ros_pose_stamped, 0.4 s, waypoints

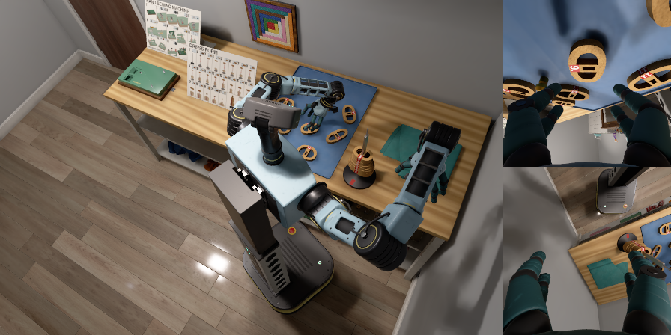R 332 -342 491, 0 0 -100, 0 100 0, 112, tips 19 -66 131, 19 66 131, -19 66 131, -19 -66 131. L 435 293 78, -50 30 -81, -52 -85 1, 72, tips 18 44 131, 19 -44 132, -19 -44 131, -19 45 131. Base. Camera -243 -554 1504, 19 49 -85, 79 -59 -16
right_pose: {position: {x: 0.3324, y: -0.3420, z: 0.4912}, orientation: {x: 0.001, y: -1.000, z: -0.001, w: 0.001}}
right_gripper: {position: 0.1117}
right_thumb: {thumb_x: 0.0186, thumb_y: -0.0659, thumb_z: 0.1312}
right_index: {index_x: 0.0186, index_y: 0.0657, index_z: 0.1312}
right_middle: {middle_x: -0.0186, middle_y: 0.0657, middle_z: 0.1312}
right_ring: {ring_x: -0.0186, ring_y: -0.0657, ring_z: 0.1312}
left_pose: {position: {x: 0.4352, y: 0.2934, z: 0.0775}, orientation: {x: -0.915, y: 0.260, z: 0.298, w: 0.081}}
left_gripper: {position: 0.0717}
left_thumb: {thumb_x: 0.0182, thumb_y: 0.0441, thumb_z: 0.1311}
left_index: {index_x: 0.0186, index_y: -0.0438, index_z: 0.1316}
left_middle: {middle_x: -0.0186, middle_y: -0.0444, middle_z: 0.1309}
left_ring: {ring_x: -0.0186, ring_y: 0.0446, ring_z: 0.1309}
base: {forward: 0.0000, left: 0.0000, turn_left: 0.000}

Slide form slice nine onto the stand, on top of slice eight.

right_pose: {position: {x: 0.3326, y: -0.3420, z: 0.4912}, orientation: {x: 0.001, y: -1.000, z: 0.000, w: 0.001}}
left_pose: {position: {x: 0.4340, y: 0.2946, z: 0.0303}, orientation: {x: -0.916, y: 0.259, z: 0.296, w: 0.084}}
left_gripper: {position: 0.0720}
left_thumb: {thumb_x: 0.0182, thumb_y: 0.0442, thumb_z: 0.1311}
left_index: {index_x: 0.0186, index_y: -0.0441, index_z: 0.1316}
left_middle: {middle_x: -0.0186, middle_y: -0.0445, middle_z: 0.1310}
left_ring: {ring_x: -0.0186, ring_y: 0.0443, ring_z: 0.1309}
